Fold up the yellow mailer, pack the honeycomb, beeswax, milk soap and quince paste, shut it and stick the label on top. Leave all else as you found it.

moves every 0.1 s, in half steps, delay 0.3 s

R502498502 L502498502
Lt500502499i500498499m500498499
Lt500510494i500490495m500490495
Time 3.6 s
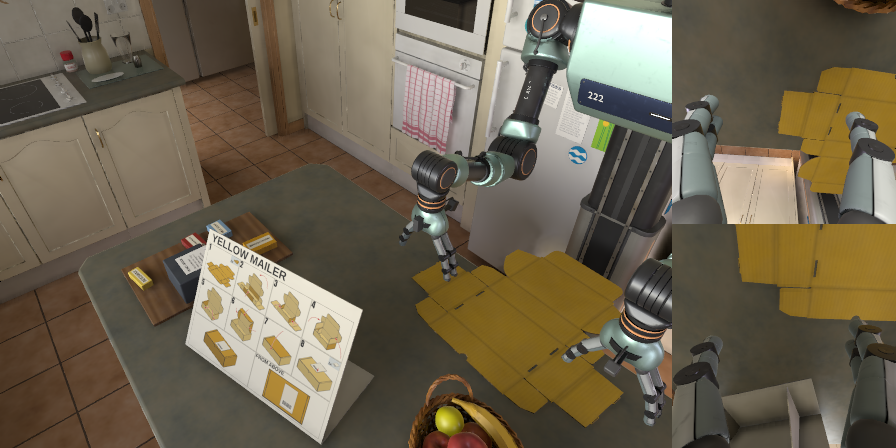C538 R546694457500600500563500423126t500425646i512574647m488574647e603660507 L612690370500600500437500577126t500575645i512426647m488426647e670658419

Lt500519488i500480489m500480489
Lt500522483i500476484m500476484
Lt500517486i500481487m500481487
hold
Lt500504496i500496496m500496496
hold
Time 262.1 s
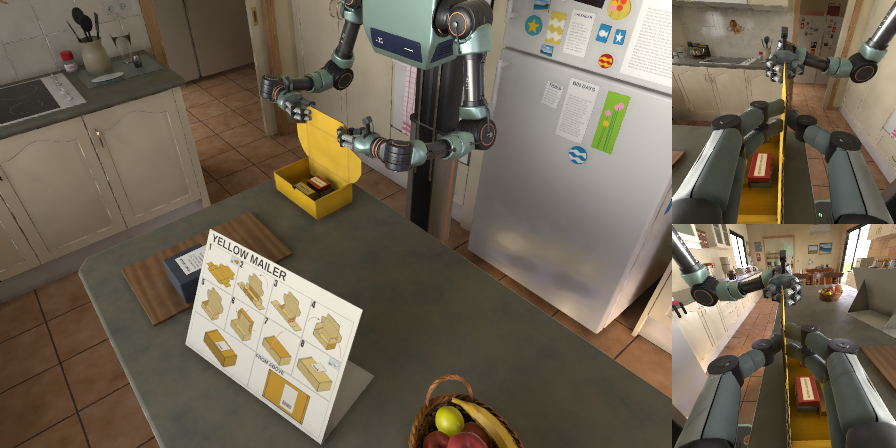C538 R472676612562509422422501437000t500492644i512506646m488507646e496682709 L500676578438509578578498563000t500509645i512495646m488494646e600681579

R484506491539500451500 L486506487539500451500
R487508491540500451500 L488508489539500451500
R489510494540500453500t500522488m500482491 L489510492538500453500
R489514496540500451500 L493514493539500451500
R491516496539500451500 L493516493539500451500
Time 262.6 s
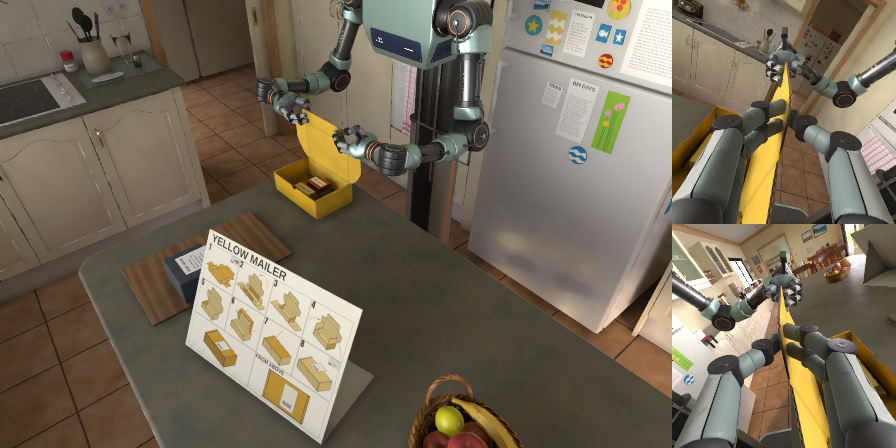C538 R469677610566508425432548445000t500492644i512505646m488508647e492682703 L497677575441508580568451555000t500509645i512496646m488494646e593681577

R491518496540498451500 L493516494537502450500
R491518496542496453500 L493516494537502450500
R493520496542494453500 L495518495536504452500
R494520499542492453500 L497518495537508450500
R496520499542492453500 L498518498537510450500
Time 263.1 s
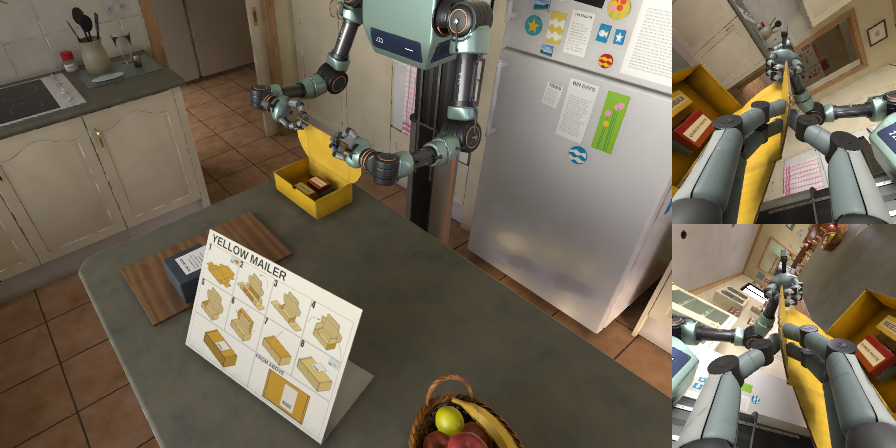C538 R466680608570505428463588469000t500492645i512505646m488507646e489681697 L494680573444505583537412530000t500509645i512496646m488494646e587681576

R498520502540490455500 L498518500536510452500
R502522502538490453500 L502518500536510454500i500515492
R501522504539490451500 L502518500536510454500
R503522505538490453500i500486493m500483490 L504518503538510455500
R505520505535490456500 L505518503537510458500
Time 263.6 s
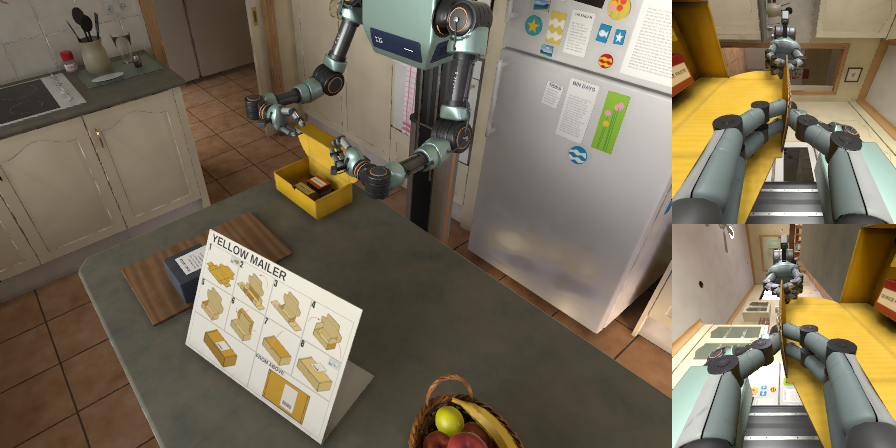C538 R465686607576497435510599506000t500492645i512505645m488507646e486679691 L493686572453497588491401492000t500509645i512496645m488494647e580679575

R505512505522492470500 L505510503524506474500
R503506505 Li500514493m500519489
R501502504502498498500
L502498500500502500500
hold
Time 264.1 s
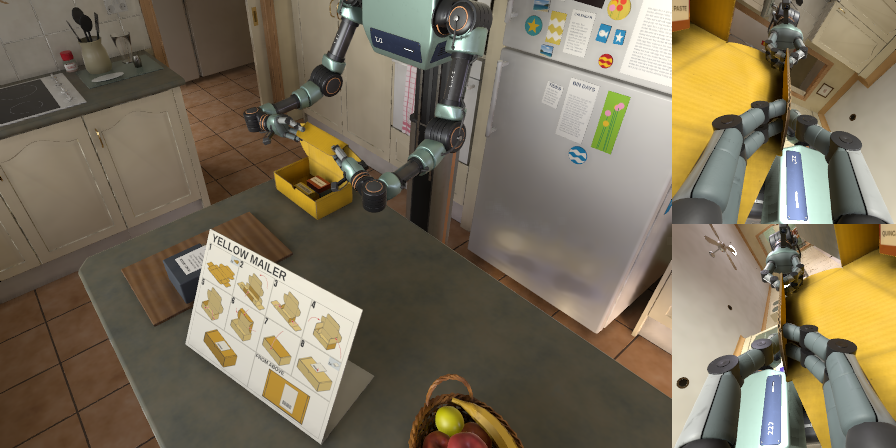C538 R466689607578489438534590527000t500492645i512505645m488507646e485679687 L494689573455490589466410473000t500509645i512496645m488494647e577679574

hold
R502492502483504521500t500518491i500490496m500487494 L500490500482496521500t500483491i500511495m500515492
R500484502469508543500t500506497i500497499m500495498 L500482498465492542500t500494498i500504499m500505498
R499480506463510550500t500499500i500501500m500501500 L503478496460490549500t500501500i500499500m500499500
R496480509461510551500t500498500i500502500m500502500 L507476495460490549500t500502500i500498500m500498500
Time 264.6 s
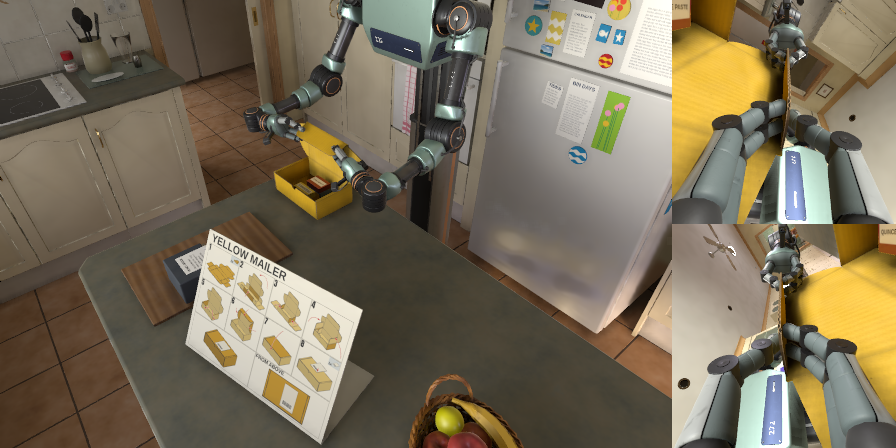C538 R466688607578491437529593523000t500492645i512505645m488507646e485679688 L493688572455492589471407477000t500509645i512496645m488494647e577679574

R490478520459512551500t500498500i500503500m500503500 L517476487460488549500t500502499i500497499m500497499
R483480531458514549500t500497499i500504500m500505500 L527478477461486549500t500503499i500496499m500496499
R472482547460512545500t500489499i500512500m500512500 L540480463464490548500t500512500i500487501m500487500
R463482560463506542500t500488499i500512501 L548484453466494546500
R464490558469498545500t500493500 L548492453463500542500t500506500i500490501
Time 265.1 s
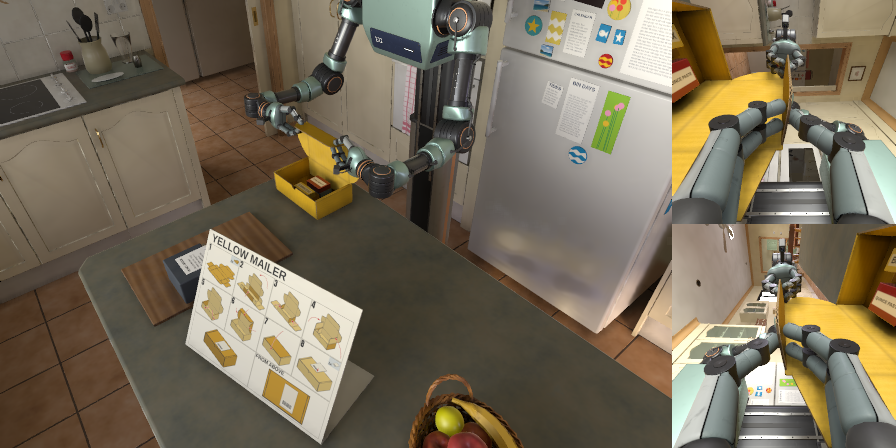C538 R463683610572503430484598487006t500487646i512508646m488510646e486680697 L496683569447503585516402513005t500513645i512492645m488491646e587680573

R471500551472494547500 L544500462458506536500
R479504543475490554500t500501500i500502500 L538504471452510535500t500499500
R489508536478488557500m500501500 L533508480451512533500
R491510535478486559500t500501500i500501500 L532510484446514534500
R493512533480488559500 L531512486447514532500
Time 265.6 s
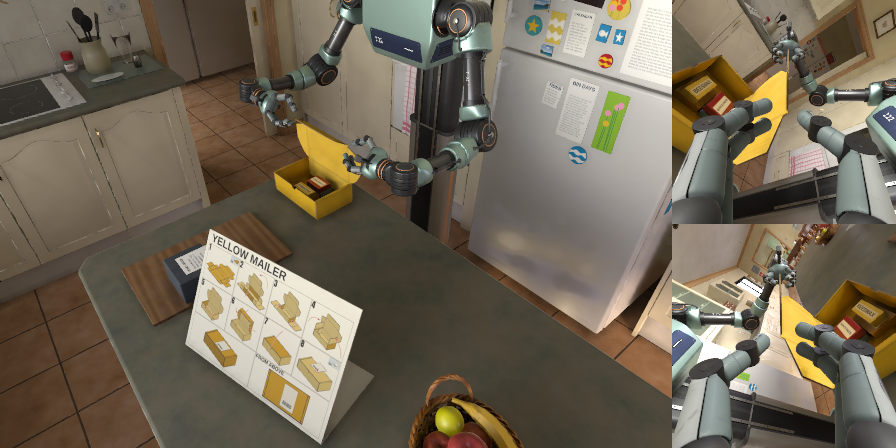C538 R454682625569516430442570459026t500477645i512520647m488520646e480675711 L509682557446516582553430548026t500522645i512479646m488479647e598675564

R491512533479488561500 L531512486447512532500
R493512535478488561500 L532512484446512534500
R493512535478488559500 L532512484446512534500
R494510531481488555500 L529510486449512530500
R496506520489492534500 L520506494470508518500
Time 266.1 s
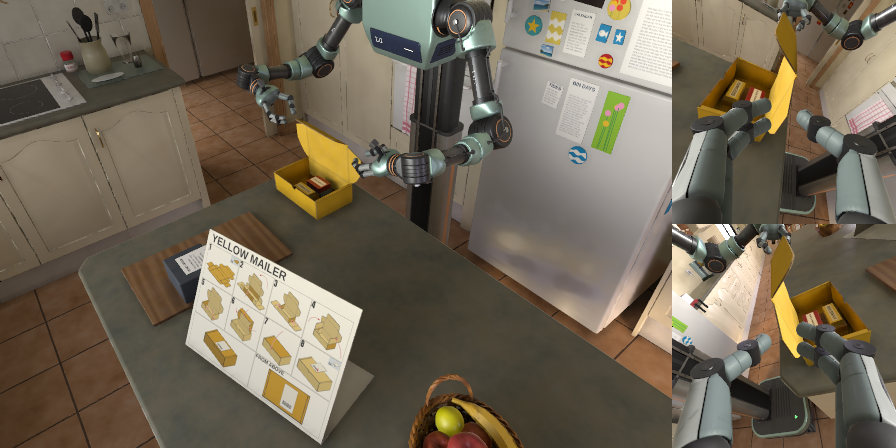C538 R451686633563538432422526443026t500478645i512521646m488521646e478671721 L516686553447538576572473564026t500522645i512479646m488479647e608670559

hold
L500500500498500502500
hold
hold
R507516495492488519500 L498516508484512511500
